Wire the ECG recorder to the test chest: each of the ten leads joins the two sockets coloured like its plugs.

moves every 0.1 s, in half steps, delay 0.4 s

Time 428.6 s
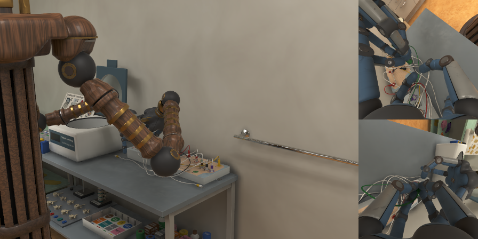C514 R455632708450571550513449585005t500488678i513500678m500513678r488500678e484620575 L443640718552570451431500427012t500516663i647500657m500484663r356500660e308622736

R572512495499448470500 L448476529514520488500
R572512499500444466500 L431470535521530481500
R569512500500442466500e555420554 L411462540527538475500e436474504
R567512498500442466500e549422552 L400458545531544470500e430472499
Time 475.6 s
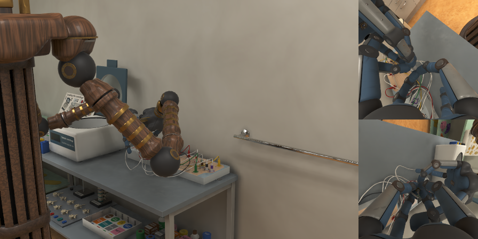C514 R452632708450571550513450585006t500487679i512500679m500512679r487501679e484620576 L447639713552570451431500428000t500507664i616500676m500492665r384500677e314627731

Lt500503500m500497500
Lt500506499i505500498m500494499r495500497
Lt500507499i517500491m500493499r483500491
Lt500505499i520500488m500495499r483500490
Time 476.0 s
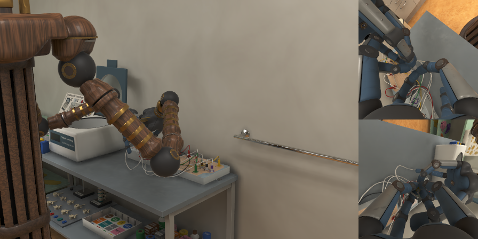C514 R452632708450571550513450585006t500487679i512500679m500512679r487501679e484620576 L447639713551570451431500428000t500508665i616500676m500492665r384500677e314627731

Li518500488r484500489
Li513500490r486500489
Li509500493r489500492
Li506500496
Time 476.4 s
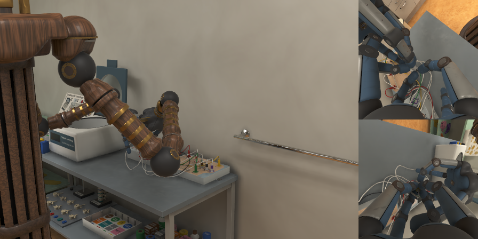C514 R452632708450571550513450585006t500487679i513500679m500512679r487501679e484620576 L447639713551570451431500428010t500515664i627500671m500485663r373500672e314627731

Rt500531478i459500467m500457465r539499468 L496498499i506500495r497500497
Rt500534475i455500461m500453459r543499462 L494500501i508500493
R498500499t500537471i452500455m500449453r546499456 L491506506i509500492e492498501
R500500497t500532476i457500463m500454461r541499464 L485508511i509500492r498500499
